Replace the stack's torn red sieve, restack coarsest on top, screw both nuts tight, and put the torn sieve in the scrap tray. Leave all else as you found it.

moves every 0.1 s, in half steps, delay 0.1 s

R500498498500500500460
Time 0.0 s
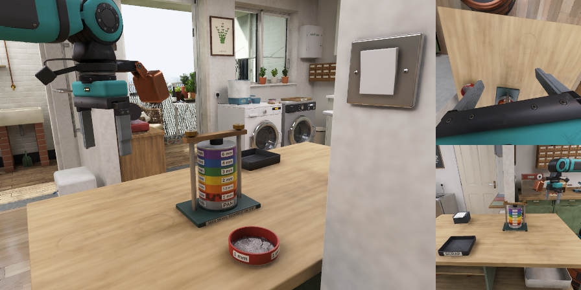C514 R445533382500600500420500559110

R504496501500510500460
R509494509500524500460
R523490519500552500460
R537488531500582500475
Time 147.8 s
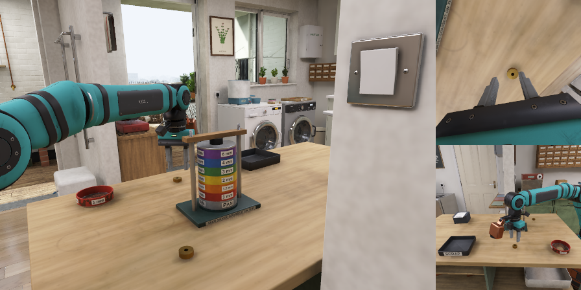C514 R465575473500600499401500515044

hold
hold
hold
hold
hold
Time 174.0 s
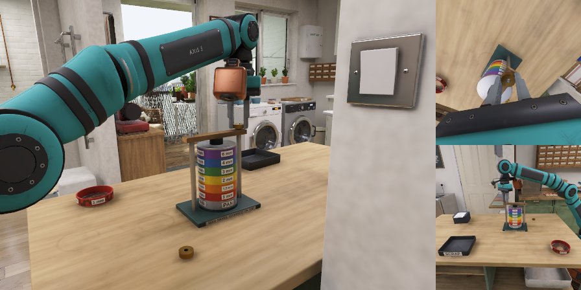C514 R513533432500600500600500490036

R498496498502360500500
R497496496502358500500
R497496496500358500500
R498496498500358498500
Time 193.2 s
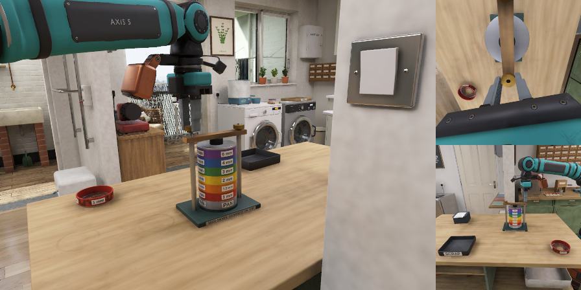C514 R483531414500600500568500426029

R498506498500586500500
R498500498502620500500
R498500498502634500500
R498500500502640500500
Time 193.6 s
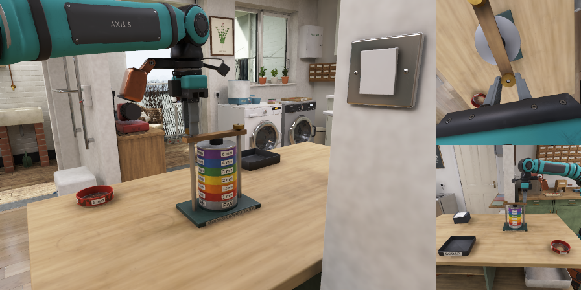C514 R483532414500600500527500404029

R498500500502640502500
R498500500502640502500
R498500500502640500500
R498500500502640500500
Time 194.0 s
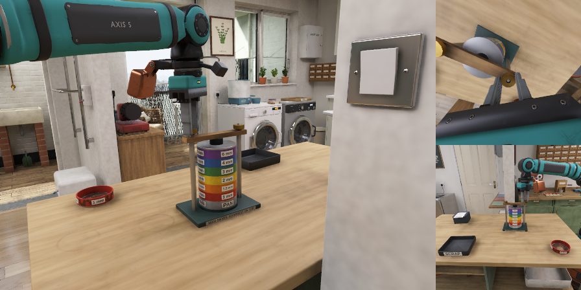C514 R483532414500600500449500414029

R498500500502638500500
R498500500502638500500
R498500500502638500500
R498500500502640500500
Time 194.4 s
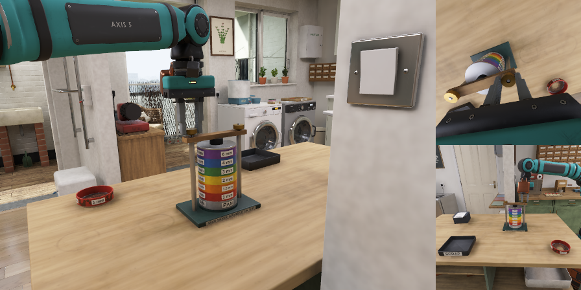C514 R483532414500600500403500476029

R498500500500640498500
R498500500500640498500
R498500500500640498500
R498500500500638498500
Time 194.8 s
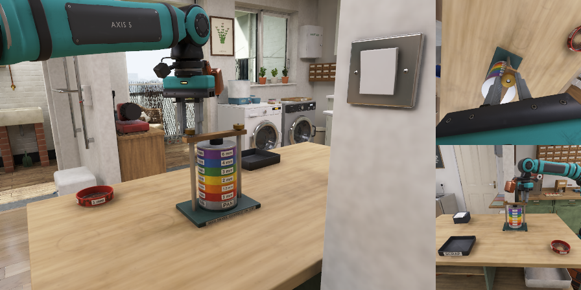C514 R483532414500600500415500553029

R498500500500638498500
R498500500500638498500
R498500500500640498500
R498500500500640500500
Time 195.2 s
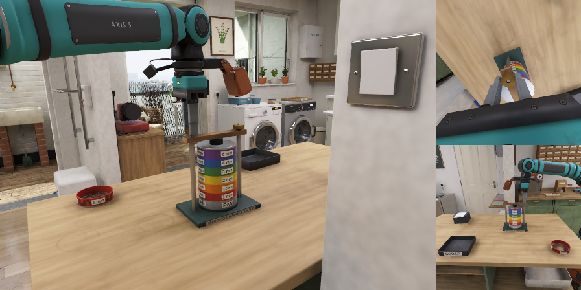C514 R483532414500600500479500598029

R498500500500640500500
R498500500500640500500
R498500500500638500500
R498500500500638500500
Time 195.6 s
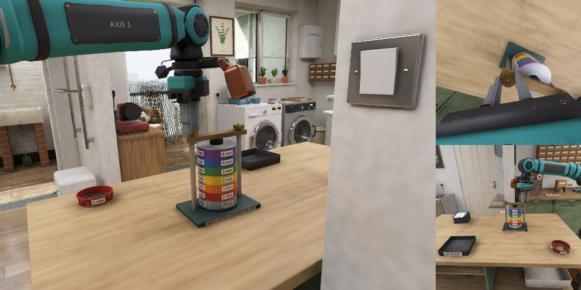C514 R483532414500600500556500583029

R498500500500638500500
R498500500500640500500
R498500498500640502500
R498500498500640502500
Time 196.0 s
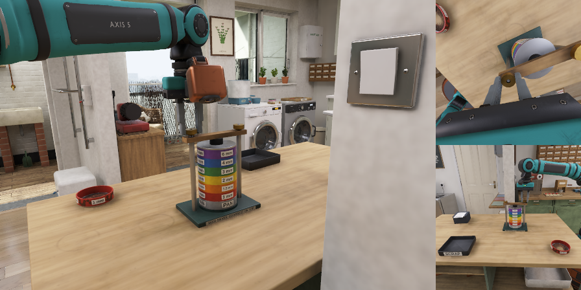C514 R483532414501600500598499518029

R498500498500612502500
R498500498500568500500
hold
hold
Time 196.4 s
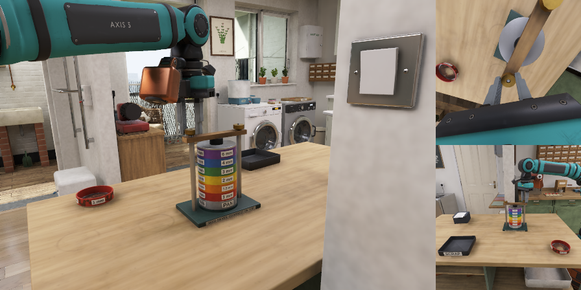C514 R483532414501600500592499461029

hold
hold
R498500498500454500510
R498500498500408500507
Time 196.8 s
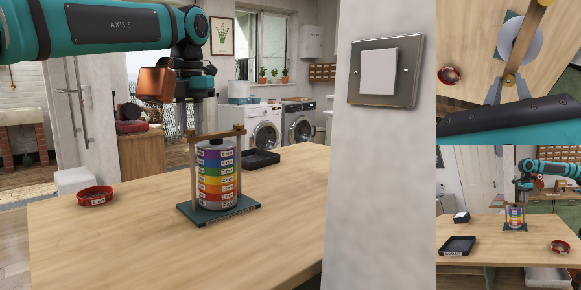C514 R483532414500600500591500460029

R498500498500372500500
R498498498500362500500
R498498498500358500500
R498498498500358500500
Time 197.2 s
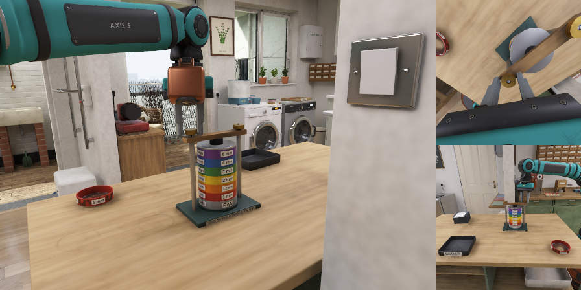C514 R483533414500600500596500527036

R500496498500358500500
R500496498500358500500
R500496498500358500500
R498498498502358500500
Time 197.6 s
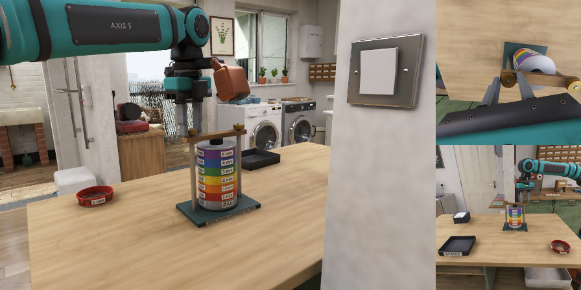C514 R483532414500600500546500589036

R498498498502358500500
R498498498502358500500
R500496498500356500500
R500496498500356500500
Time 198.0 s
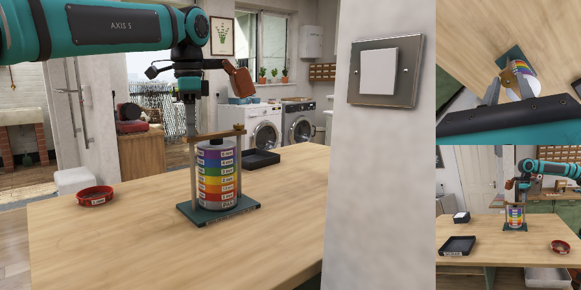C514 R483533414500600500466500594036

R500496498502358500500
R498498498502358500500
R498498498502358500500
R498498498500358500500
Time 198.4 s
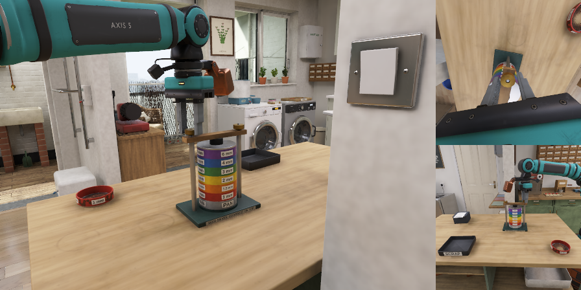C514 R483532414500600500408500539036

R500496498500358500500
R500496498500358500500
R500496498500358500500
R500498498500358500500
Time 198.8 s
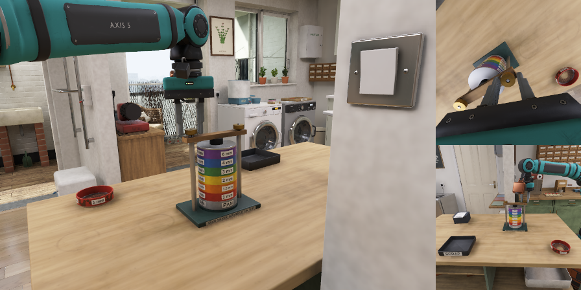C514 R483532414500600500409500459036

R500498498500358500500
R500498498500358500500
R498496498498358500500
R498496498498358500500
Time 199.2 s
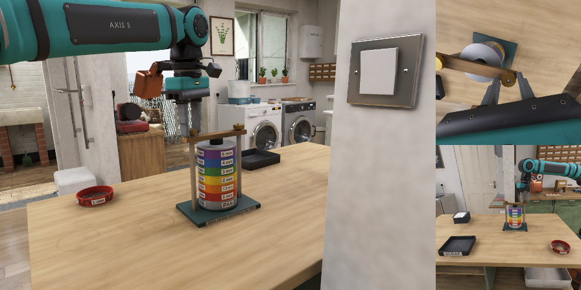C514 R483532414501600501468501405036

R498496498498358500500
R500498498500390500500
R500498498500436500480
R500498498500506500500
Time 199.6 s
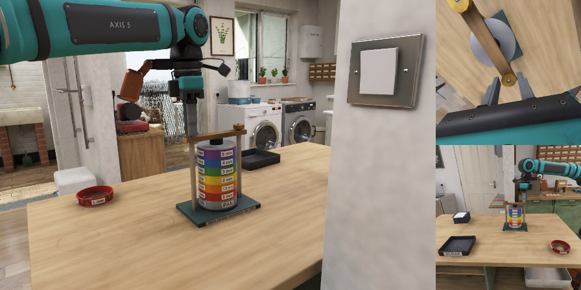C514 R483532414500600500540500408034

R498498500500570500500
R498498500500616500500
R498498500500638500500
R498498500500644500500
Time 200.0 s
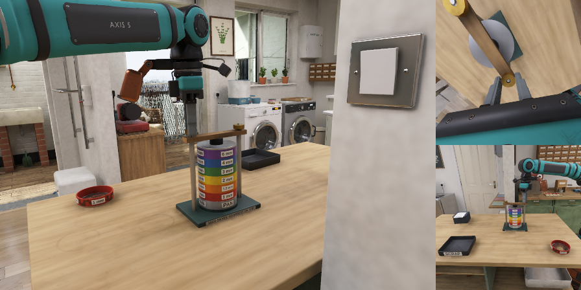C514 R483532414500600500504500400029

R498498500500644500500
R498498500500644500500
R498498498500644500500
R498498498500644500500
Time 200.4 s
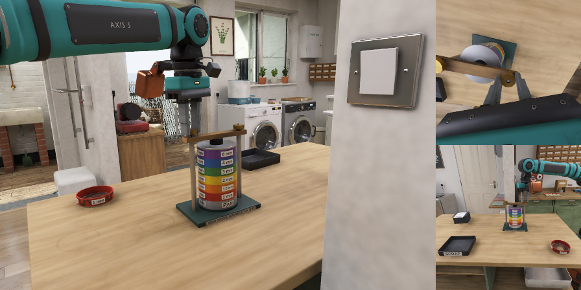C514 R483532414500600500430500429029

R498498498500644500500
R498498498502644500500
R498498500502642500500
R498498500502642500500
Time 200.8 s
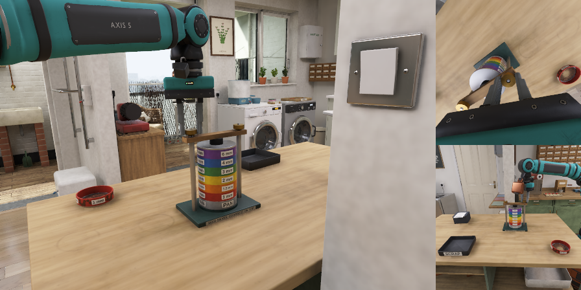C514 R483532414500600500400500503029

R498498500500642500500
R498498500500642500500
R498498500500642500500
R498498500502642500500
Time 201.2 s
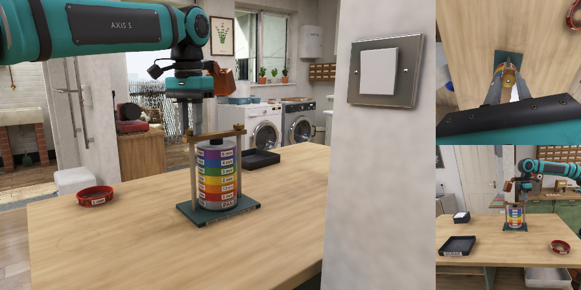C514 R483532414500600500434500575029

R498498500500644500500
R498498500500644500500
R498498500500642500500
R498498500500642500500
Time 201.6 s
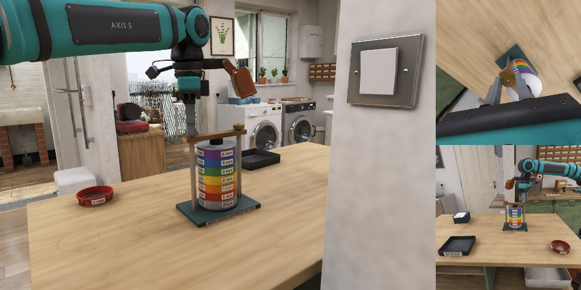C514 R483532414500600500511500599029

R498498500500642500500
R498498500500642500500
R498498500500642500500
R498498500500642500500
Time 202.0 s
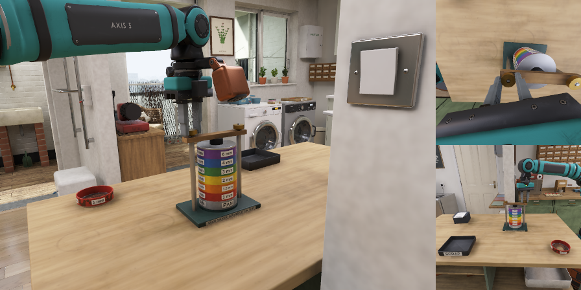C514 R483533414500600500580500560029

R498498500500642500500
R498498500500642500500
R498498500500622500500
R498498500500580500500
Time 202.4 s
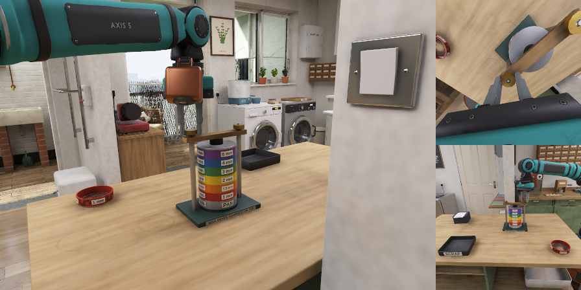C514 R483533414500600500599500483029

hold
hold
hold
hold
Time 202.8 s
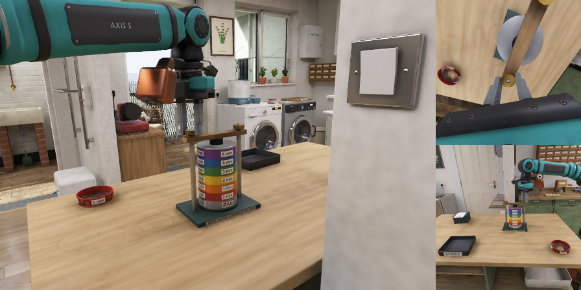C514 R483533414500600500591500459029

R498498500500454500510
R498498500500408500507
R498498500500372500500
R498496498500360500500
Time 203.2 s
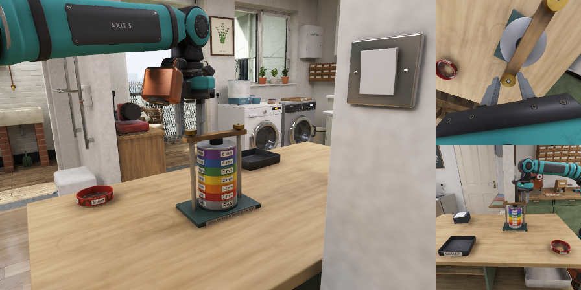C514 R483533414500600500599500487036

R497496496500358498500
R498498498502358498500
R498498498502358500500
R500498498500358500500
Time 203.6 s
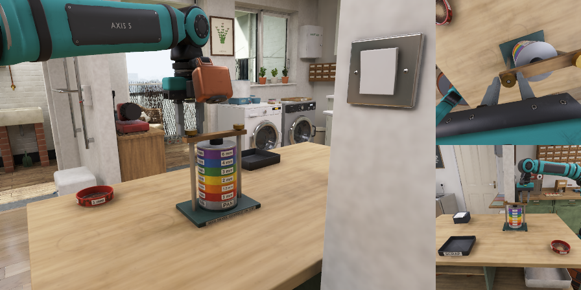C514 R483533414500600500577500563036

R500498498500356500500
R500498498500356498500
R498496498502358500500
R498496498502358500500
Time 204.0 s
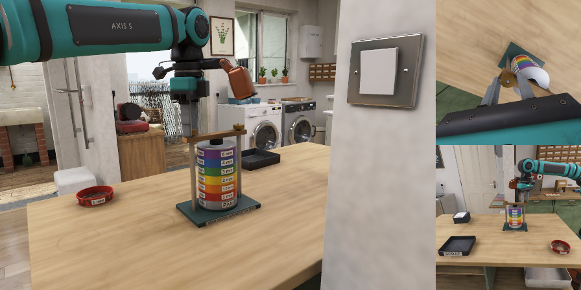C514 R483533414500600499506501600036

R500496498502358500500
R500498498500358500500
R500498498500358500500
R498498498500358500500
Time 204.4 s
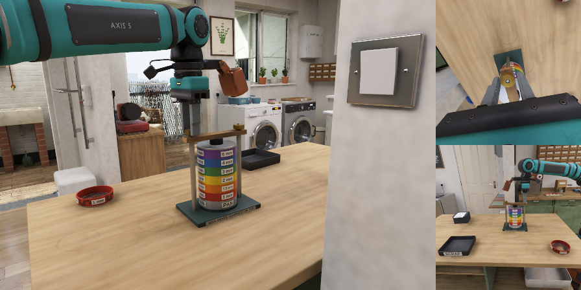C514 R483533414500600500431500573036

R498498498502358500500
R497498496502358500500
R500496498500358500500
R500496498500358500500
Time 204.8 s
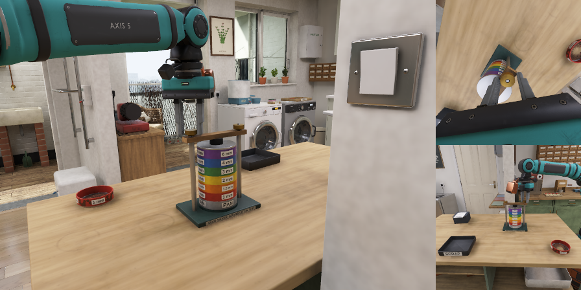C514 R483533414500600500400500499036

R500496498500358500500
R500498498500358500500
R500498498500358500500
R500498498498358500500
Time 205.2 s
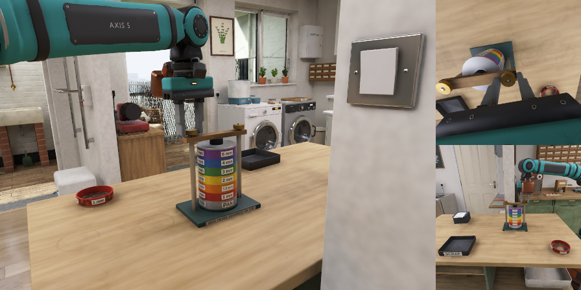C514 R483533414501600500432501426036

R498498498498360500500
R498496498498394500500
R498496498500442500480
R500498498500514500500
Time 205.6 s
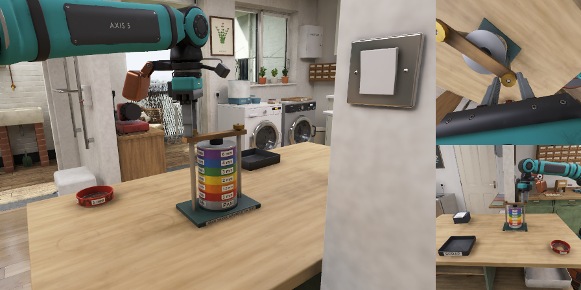C514 R483533414500600500498500400036

R500498498500576500500
R500498498500618500500
R500498498500636500500
R500498498500642500500
